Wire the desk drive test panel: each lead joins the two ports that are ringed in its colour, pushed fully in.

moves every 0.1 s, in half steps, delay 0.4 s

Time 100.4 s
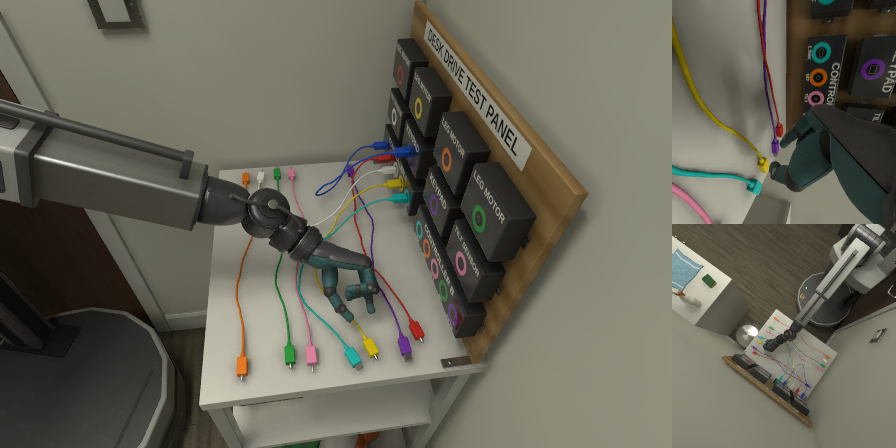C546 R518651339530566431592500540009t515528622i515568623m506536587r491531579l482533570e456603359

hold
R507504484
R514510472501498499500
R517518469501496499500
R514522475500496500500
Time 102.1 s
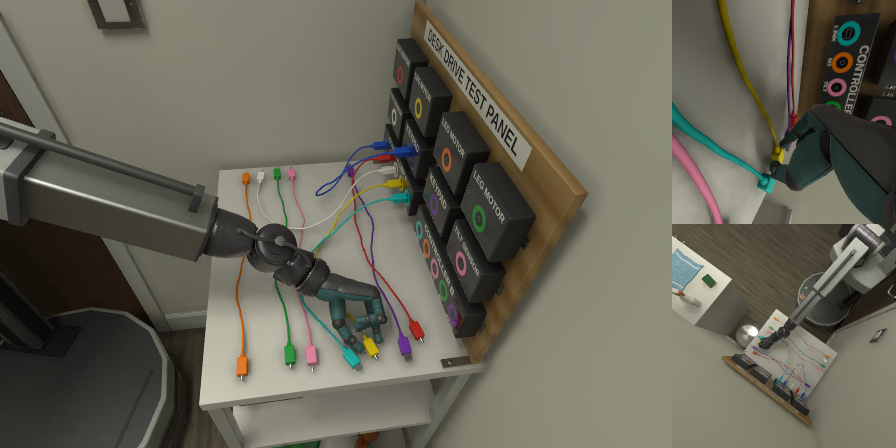C546 R522658331533564431589502545007t515529622i515567623m506536587r491531579l482533570e459611350

Rt502514494i501489497m500498496l501499496
Rt501511496i502487497m500498496r500499496l502499496
Rt501511496i502485496m501498496r500499496l502499496
Rm501498496r500499496l502500496
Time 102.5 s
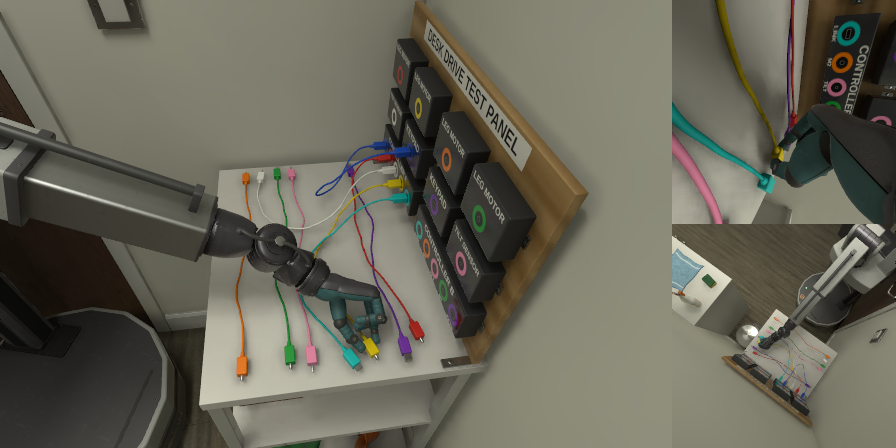C546 R522658331533564431589502545001t515533622i516562622m506536587r491531579l482533570e459611350

Rm500499496r500499496l501499496
Rt501512496m500499496r500499496l501499496
R501494499m500499496r500499496l500499496
R501482499m500499496r500499496
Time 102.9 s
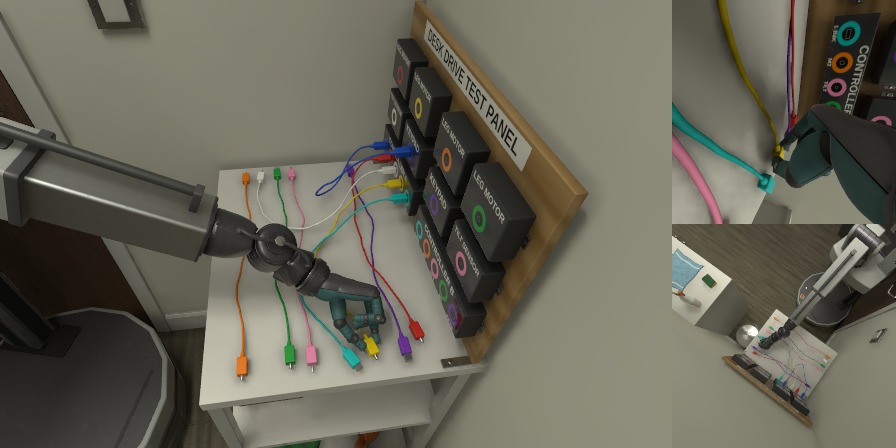C546 R522658331533564431589502545000t515536621i516563622m506534582r492530575l483531566e459611350

R497470511501494501500m500499496r500499496
R493460533499486504500m500500496r500500496l500501498
R492448554496478504500
R490438569494472506500
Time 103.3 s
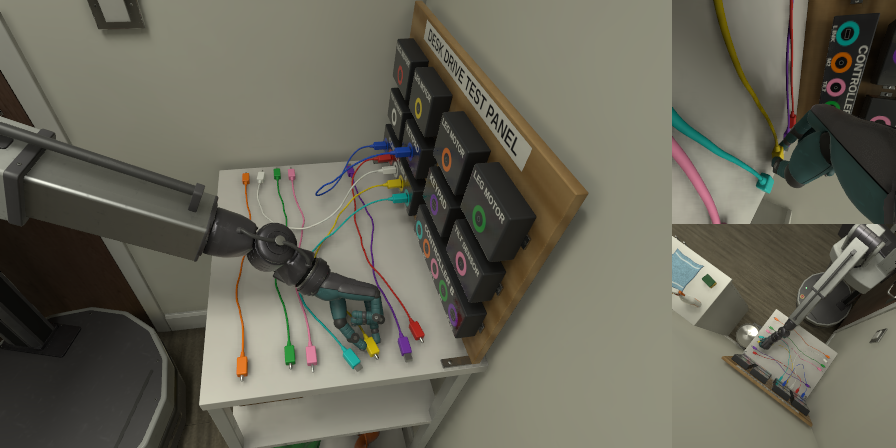C546 R522657331533564431589502545000t515535621i516562622m507532576r492529569l484530560e459611350

R486432576494468506500m500500497r500500497
R487430581493466504500
R489430579493464504500
R489432579493464504500
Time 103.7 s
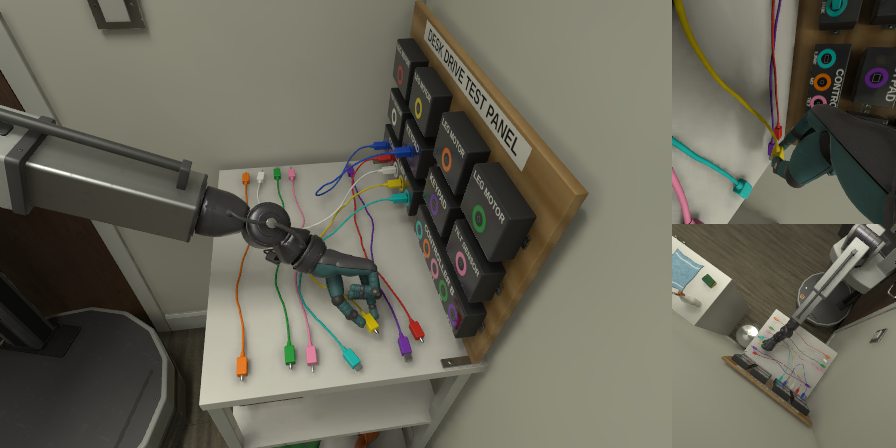C546 R521649337538564433585505552000t515535621i516562622m507532572r492528566l483531557e457603352

R489430579494464503500
R490430578496462504500
R493432575496462504500
R494434574497462503500
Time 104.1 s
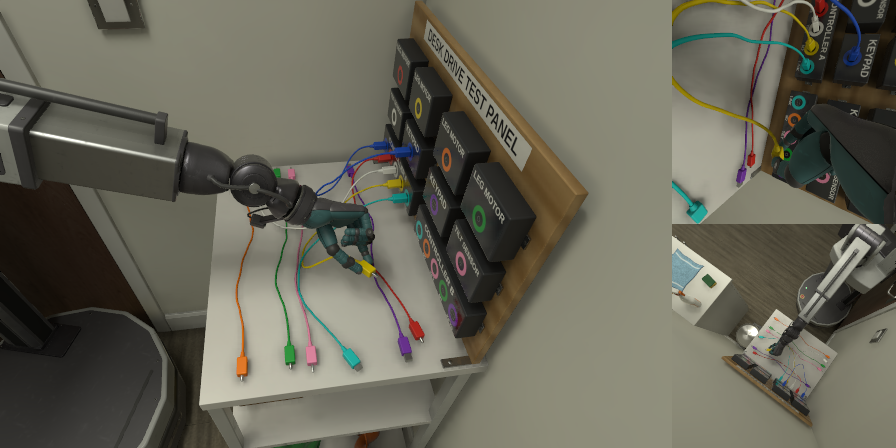C546 R518633357552562442567512573000t515535621i516562622m507532570r492528565l483531556e452589360

R500434571499460504500
R504436566499460504500
R511440565500462503500
R517444562500462503500
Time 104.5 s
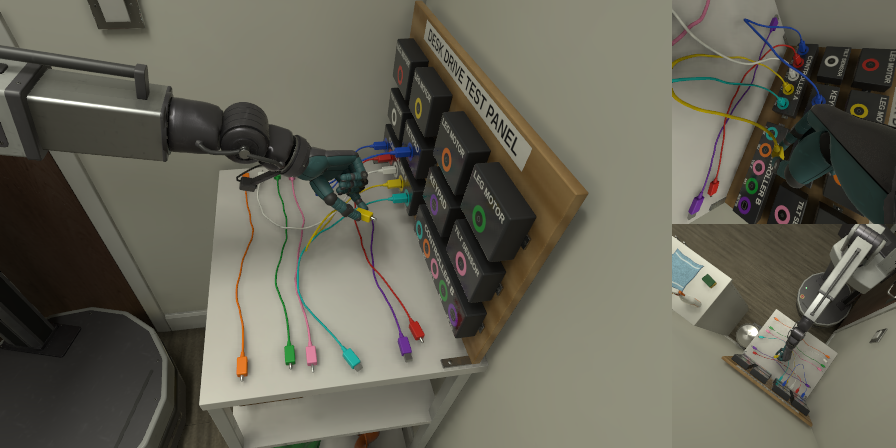C546 R517620372563562453548516586000t515535621i516562622m507532570r492528565l483531556e450576366

R528448559500460503500
R538452555500460503500
R545458551503462503500
R548462545503466503500
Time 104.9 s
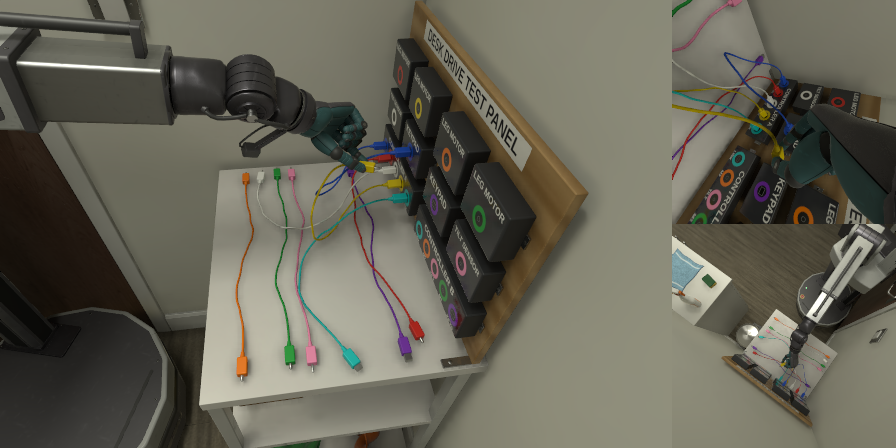C546 R518605389573562474519518596000t515535621i516562622m507532570r492528565l483531556e453564370

R547468538500470503500
R538476530500476503500
R524486518501484501500
R511492506
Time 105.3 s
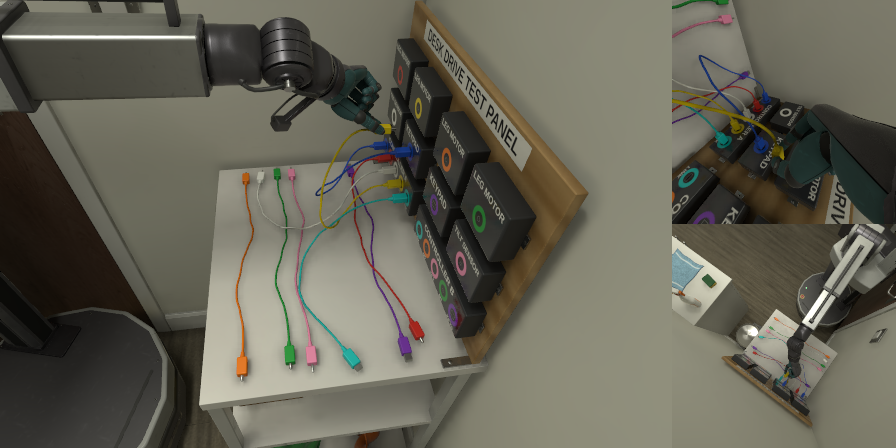C546 R526596402577564495491518598000t515535621i516562622m507532570r492528565l483531556e465555372

hold
hold
hold
R507502501501508501500
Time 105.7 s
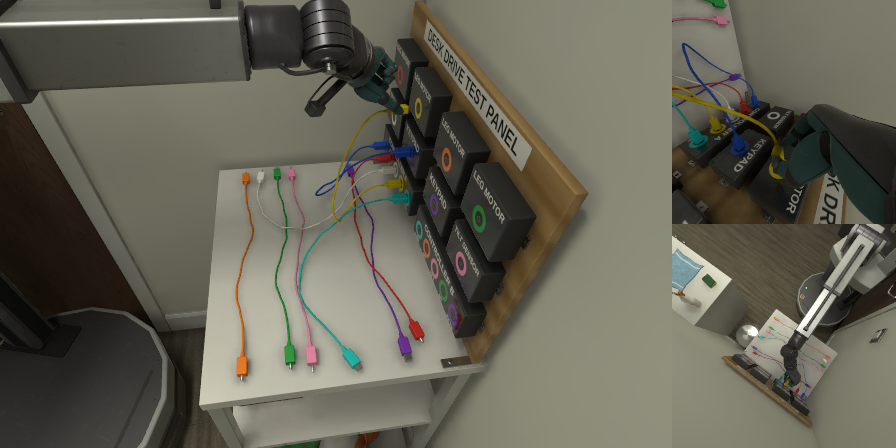C546 R532591408576565506477518596000t515535621i516562622m507532570r492528565l483531556e478550374

R514502503500516503500
R514500503
R511498500500506500500
R507498499500502500500
hold
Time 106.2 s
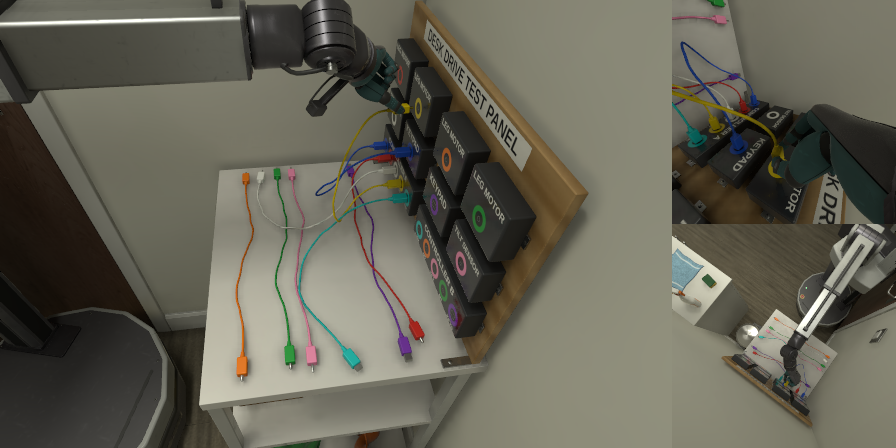C546 R532591408576565506477518596000t515535621i516562622m507532570r492528565l483531556e479550375

hold
hold
R506502497501500496500t502521491i504476492m500500502r500501499l501500502
R508502497501500493500t504533482i507464483
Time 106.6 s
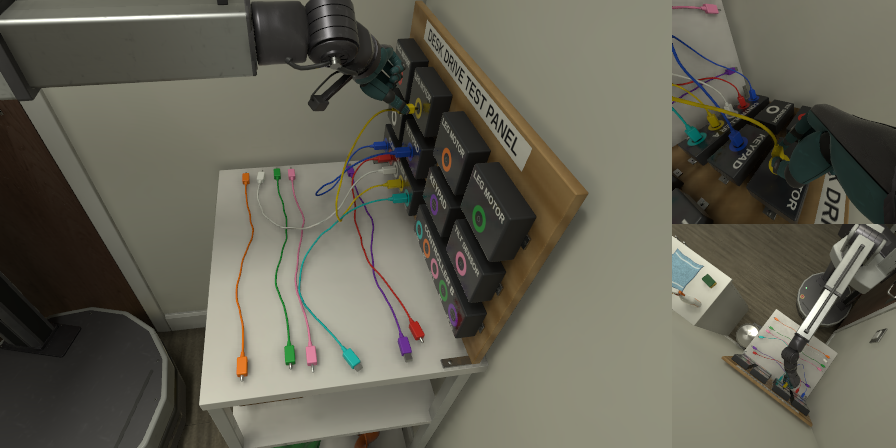C546 R535591409575566501484518597000t515535621i516562622m507532570r492528565l483531556e480550377

R510502496t505535480i507462481m500500501l501500501
R513502496t506537479i505461479
R516502496m500500499r500500498
R517500497t507537479
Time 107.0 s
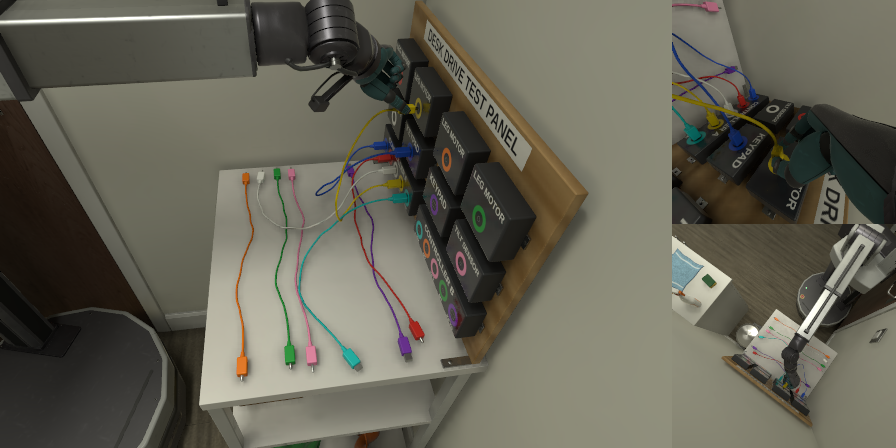C546 R535591409576565501484518597000t515535621i517561622m507532570r492528565l483531556e480550377

R520502497t507537480i507463481
R521504496t506535481i506464482
hold
Rt505533483i506465484
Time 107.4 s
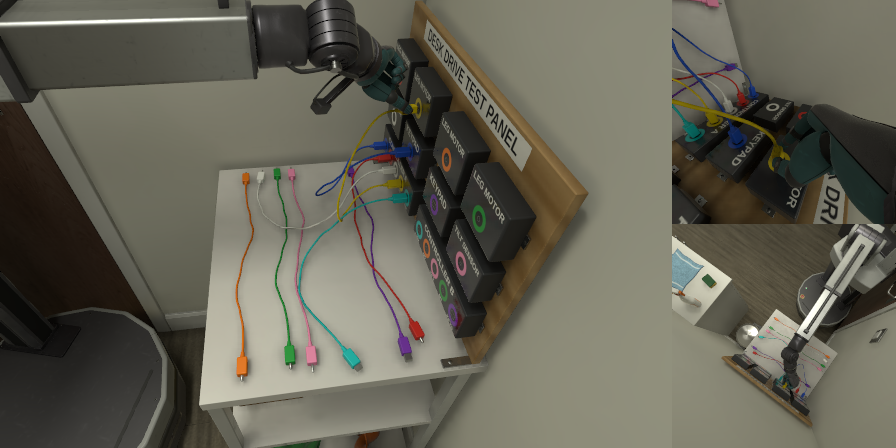C546 R536592409577564501484518597000t514536621i517560622m507532571r492529565l484531557e480551377

hold
hold
Rt505530485i506466485
Rt504522490i504474490
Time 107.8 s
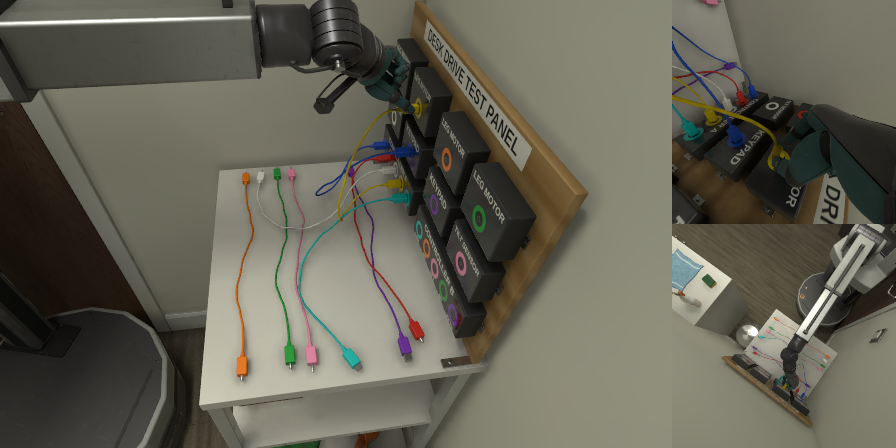C546 R537591409577564501484518597000t515536621i517561622m507532570r492529565l484531557e481551377

R508502497t501508497i501491498r500500499
R501500499t499500500i501500500r500500501l500500501
R501500499t500499500i501500500r499500500l499500500
R501500499i501500500r500500499l500500499
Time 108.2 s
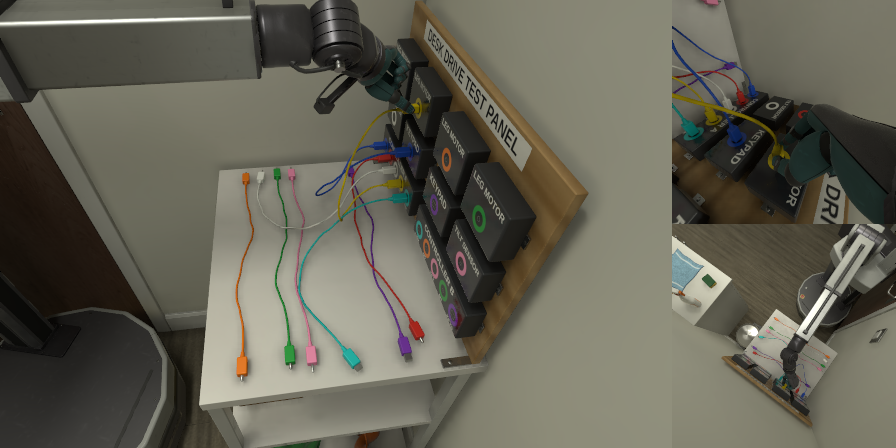C546 R537591409577564501484518597000t515537621i516562622m507532570r492529565l484531557e482551377

R499498499t500499500i499500500r500500499l501500500
R493494499t500497499i500502500l501500500
R480486497t500493500i499505501m500500503r500500503l500500502
R470478496501502501500i499503500m500502506r500500505l500499505
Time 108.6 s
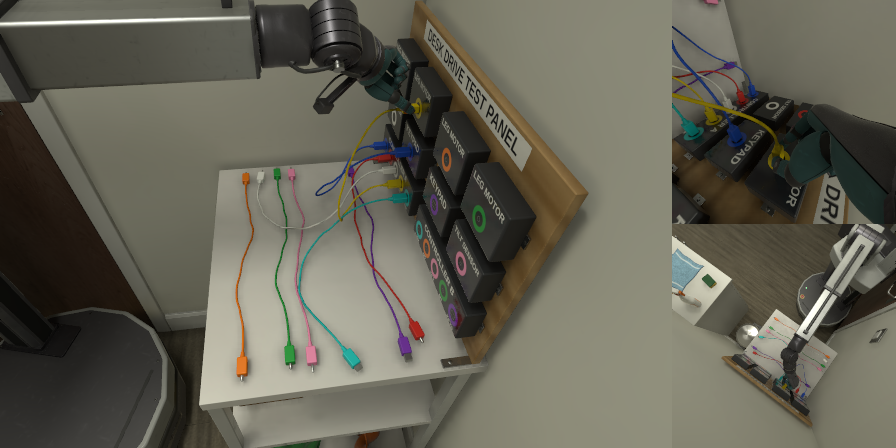C546 R537592409577563501484518597000t515535621i516565623m507532570r492529565l483531557e481551377

R466474492507510507500t500495501i499503500m500501506r499502509l499500507
R467474490513516513500i499500500m499503511l499501510
R463474489517522517500i500499500r499502506
R458474492518524521500m500502505r499501504l500502507
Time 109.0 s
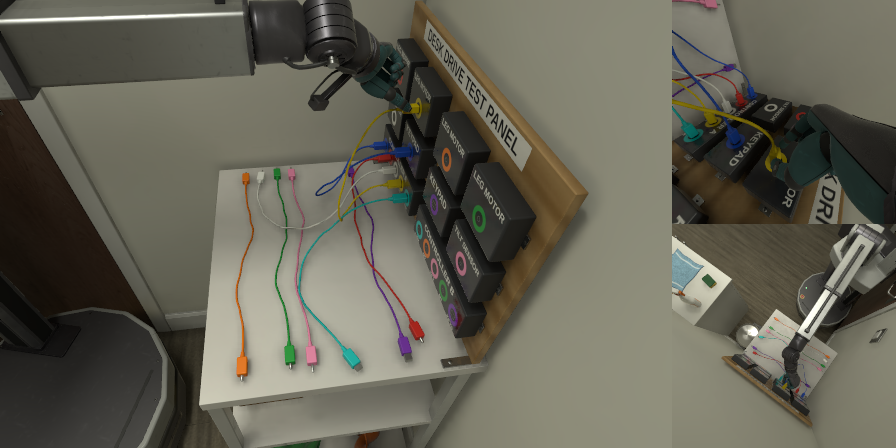C546 R535590409577563501484518597002t515532621i516566623m507532571r493529565l483531557e479550377

R453480493520526523500i500499500m500501503l500501502
R452486497521526521500m500501503r500500502l500501502
R451494499520524520500m500501504l500500502
R451502501521524521500
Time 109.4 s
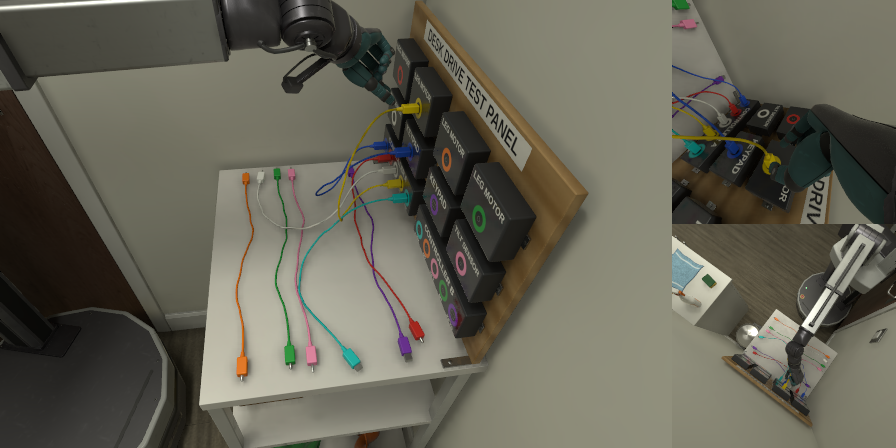C546 R528585408572569498494509599009t515527622i515569623m506535582r492531575l482531566e471545376

R449510503520524523500
R449516506520524523500
R449522509521524521500
R449528509521524521500
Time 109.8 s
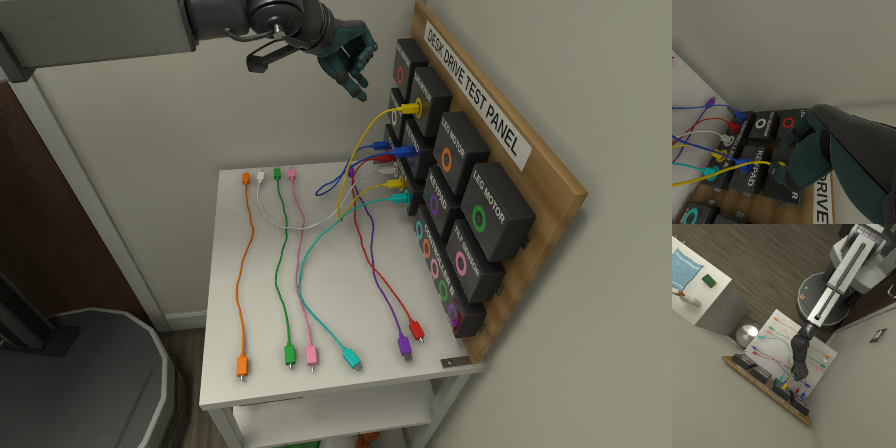C546 R517582407560580497512495599010t515527622i515568623m506536586r491531578l482532569e462542375

R449534509521524521500
R451538510521526521500
R452540511520524523500
R455544511520524523500
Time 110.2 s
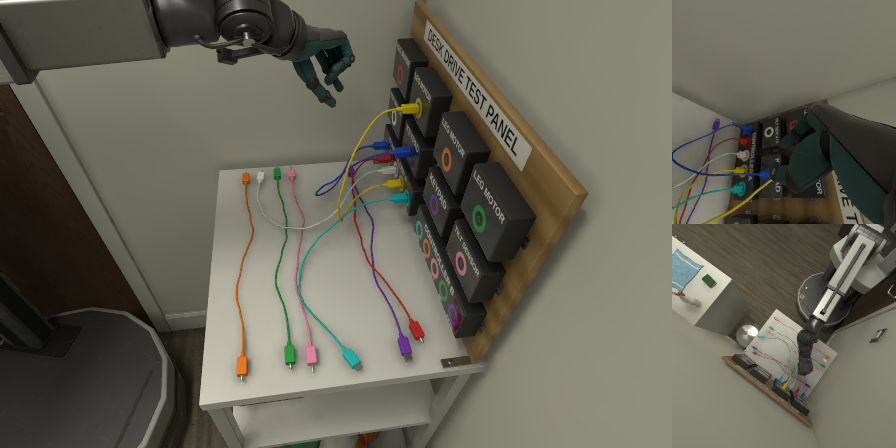C546 R504587409544590501533483593010t515527622i515568623m506536587r491531579l482532570e453544375

R456546510521524521500
R458548511521524521500
R459550513521524521500
R462552513521524521500
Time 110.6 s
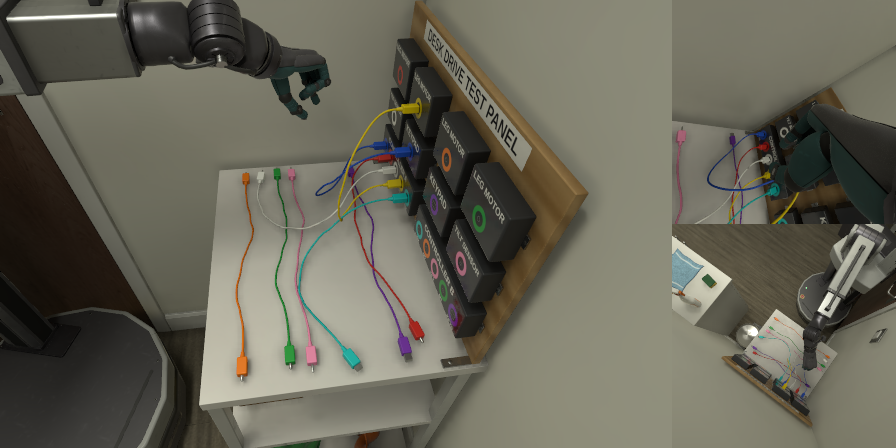C546 R493595412530595508553477582010t515527622i515568623m506536587r491531579l482532570e443551376

R463556514523524523500
R466556514523524523500
R469558514521524521500
R469560514521524521500
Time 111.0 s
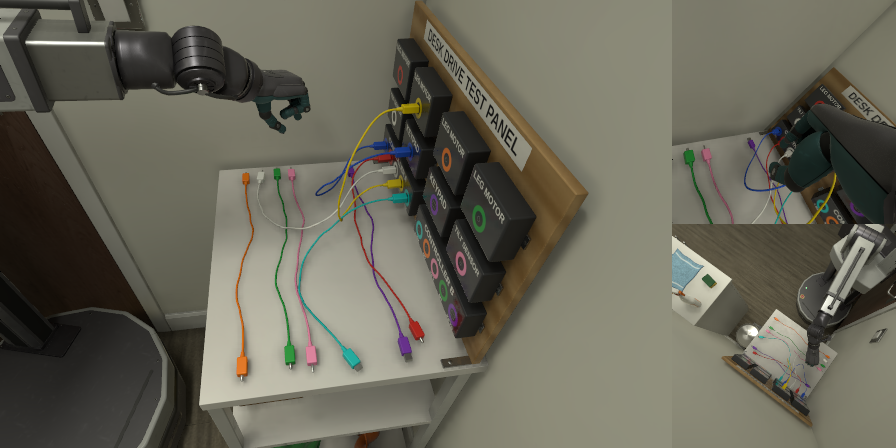C546 R484604415519597517568475569010t515527622i515568623m506536587r491531579l482532570e435560377

R472562514520524523500
R475562514520524523500
R475562514521524521500
R475562514521524521500
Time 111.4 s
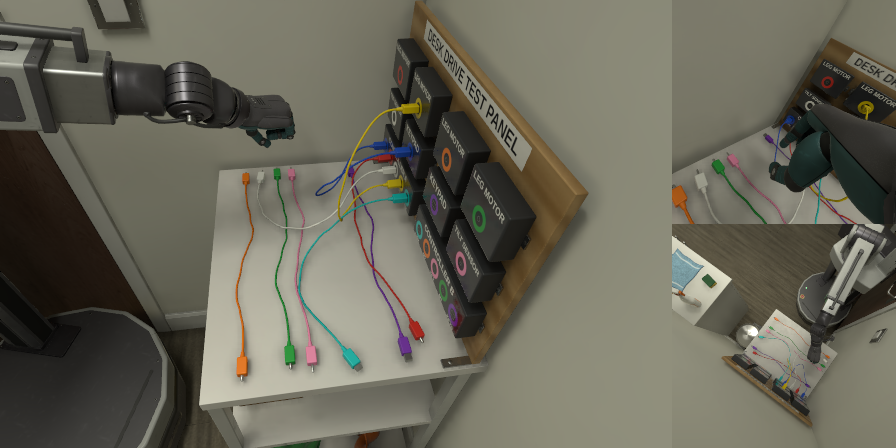C546 R475618419507595532584478549010t515527622i515568623m506536587r491531579l482532570e428570378

R476564516521524521500
R479564516521524521500
R479564516521524521500
R479564516520524520500
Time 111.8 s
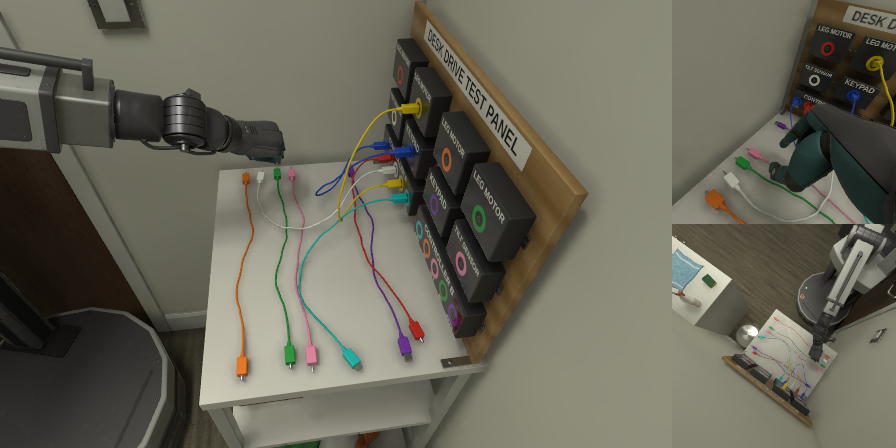C546 R470629423500590544593485532010t515527622i515568623m506536587r491531579l482532570e423581380

R482556513518522516500
R484546510516520513500
R490526504508512508500
R497510500
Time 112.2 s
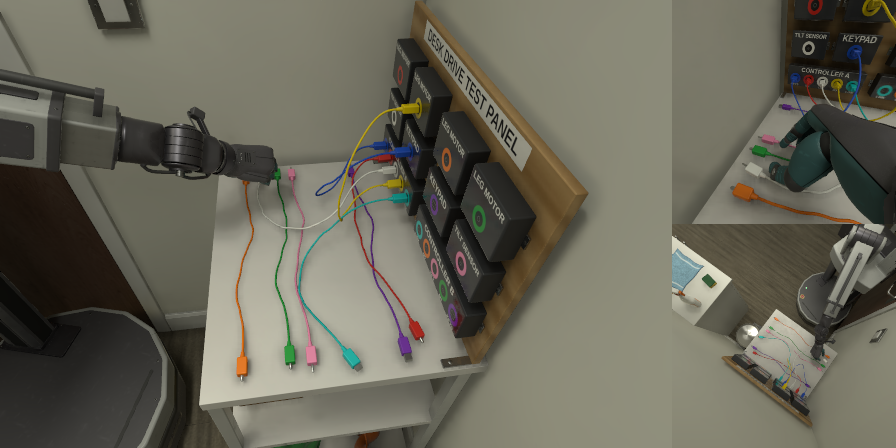C546 R464644428495580559599498511010t515527622i515568623m506536587r491531579l482532570e419594382

hold
hold
hold
hold
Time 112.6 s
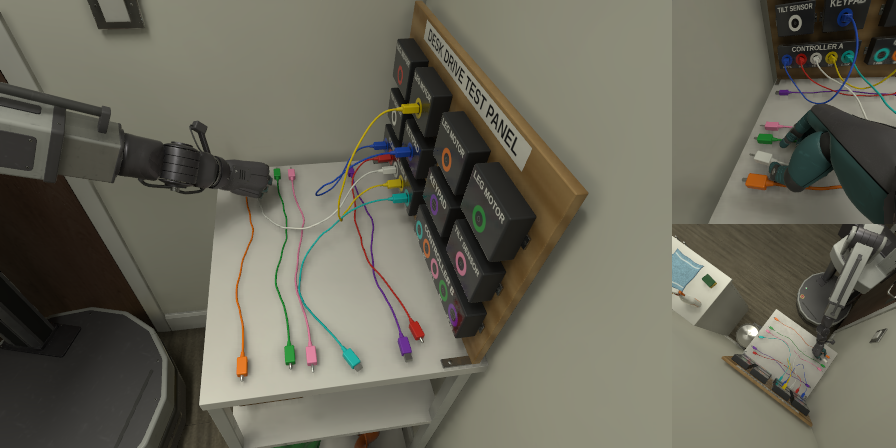C546 R461652430497574567600505499010t515527622i515568623m506536587r491531579l482532570e415603385

hold
R501498499
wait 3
R501504513501500501500
R501510527
R501518530
R501522524
